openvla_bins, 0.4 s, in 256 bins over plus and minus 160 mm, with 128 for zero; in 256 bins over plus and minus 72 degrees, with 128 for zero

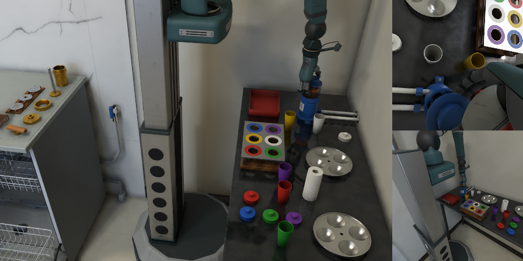R 465 -186 1533, 42 40 81, -57 81 -11, 68, tips 16 5 125, 21 88 125, 4 89 125. Camera 1766, 0 -81 -58

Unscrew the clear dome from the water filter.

134 128 128 128 56 77 139 128 132 127 128 126 128 128 126 128
